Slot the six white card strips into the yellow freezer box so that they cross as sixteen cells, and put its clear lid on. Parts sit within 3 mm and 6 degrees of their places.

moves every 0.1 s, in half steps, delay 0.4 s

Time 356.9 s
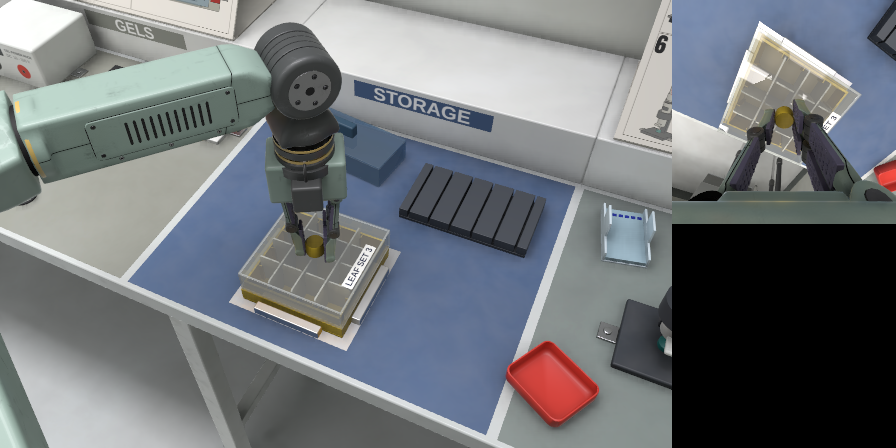C548 R489648378500600500600500506022e410587334

hold
hold
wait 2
R500498500500500500516
R500490500
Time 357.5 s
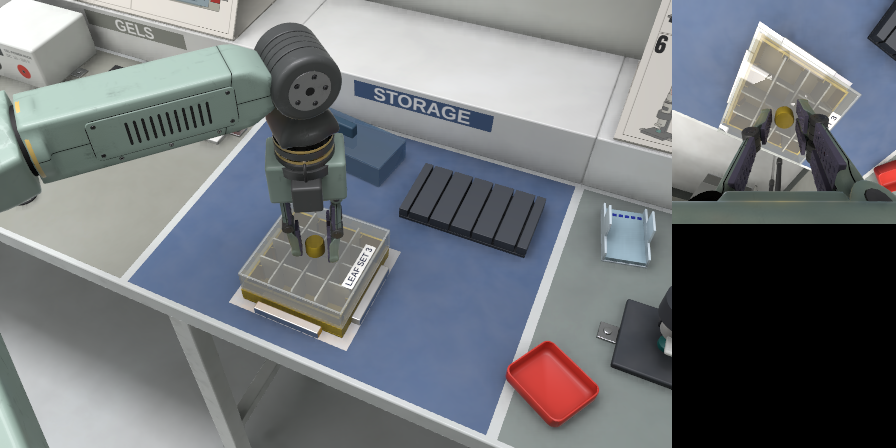C548 R489648378500600500600500506034e410587334

R500472500
R500446500
R498428499
R500422500
R500430500
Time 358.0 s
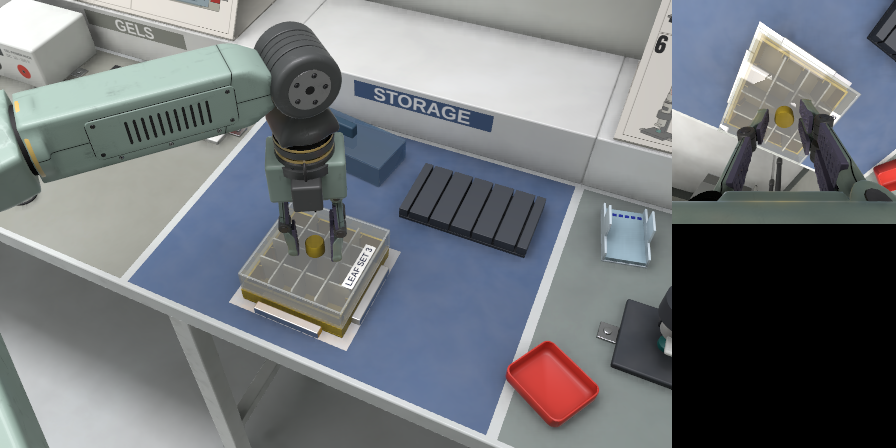C548 R489647378500600500600500506042e410586334

R500450500
R500472500
hold
R500496500
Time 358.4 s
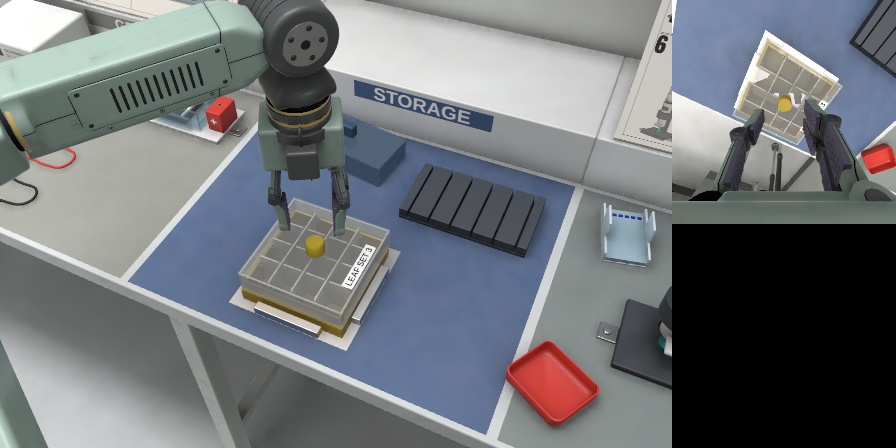C548 R489634378500600500600500506050e411580332

R500500500
hold
hold
hold
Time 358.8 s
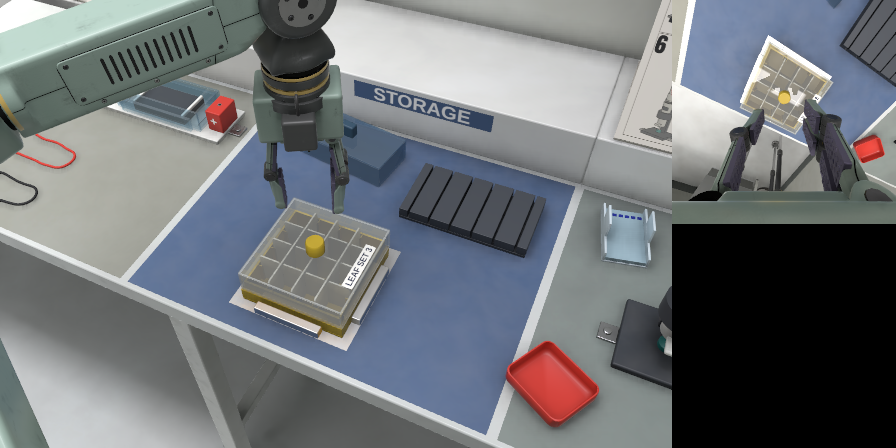C548 R489626378500600500600500506050e412577331

hold
hold
hold
hold
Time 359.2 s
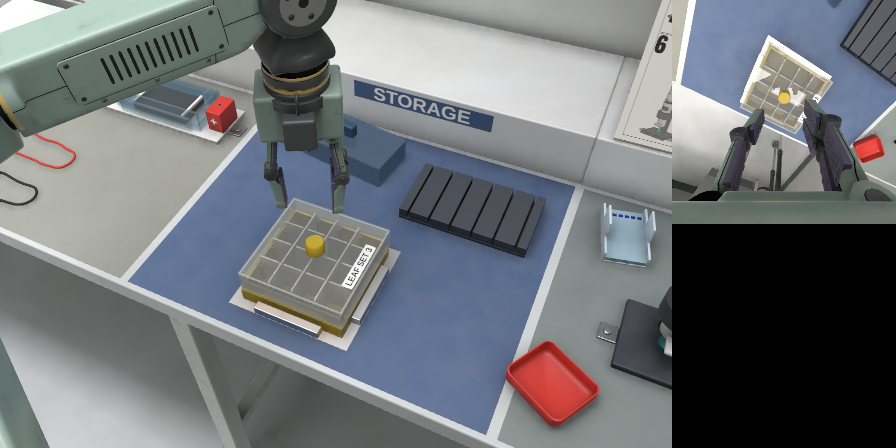C548 R489626378500600500600500506050e412577331

hold
hold
hold
hold
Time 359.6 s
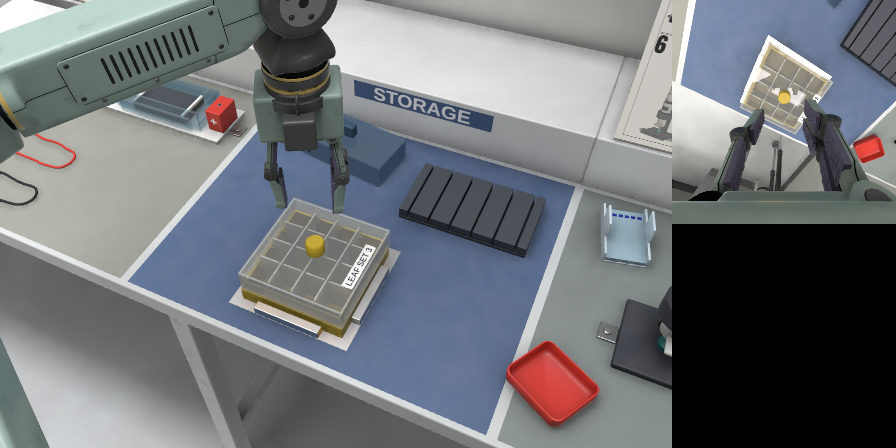C548 R489626378500600500600500506050e412577331

done
